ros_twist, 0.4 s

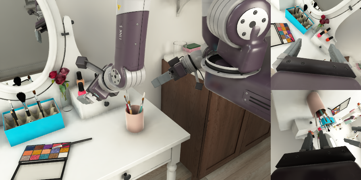R 360 187 194, 51 66 -55, -65 72 25, 25. L 353 441 258, 85 15 -50, 39 -82 42, 94. Camera -242 614 585, 76 -42 -50, -50 -86 -4

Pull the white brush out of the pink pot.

right_twist: {linear: {x: 0.044, y: 0.095, z: -0.103}, angular: {x: 0.01, y: 0.02, z: 0.00}}
right_gripper: {position: 0.025}
left_twist: {linear: {x: 0.000, y: 0.000, z: 0.000}, angular: {x: 0.00, y: 0.00, z: 0.00}}
left_gripper: {position: 0.094}
